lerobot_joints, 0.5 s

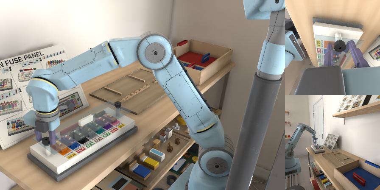R joints -24 30 19 88 -32 76 -83, 488 324 110, 0 0 -100, 95 30 0, 38. Torso joints 424. Base. Camera -158 765 677, 50 -73 -47, -81 -59 5
{"j1.pos": -24.3, "j2.pos": 30.0, "j3.pos": 19.3, "j4.pos": 87.7, "j5.pos": -32.0, "j6.pos": 75.7, "j7.pos": -82.7, "grip.pos": 52, "t1.pos": 424.4, "forward.pos": 0.0, "left.pos": 0.0, "turn_left.pos": 0.0}

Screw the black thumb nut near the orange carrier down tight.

{"j1.pos": -15.0, "j2.pos": 32.3, "j3.pos": 31.7, "j4.pos": 87.0, "j5.pos": -40.4, "j6.pos": 77.7, "j7.pos": -137.9, "grip.pos": 52, "t1.pos": 424.4, "forward.pos": 0.0, "left.pos": 0.0, "turn_left.pos": 0.0}
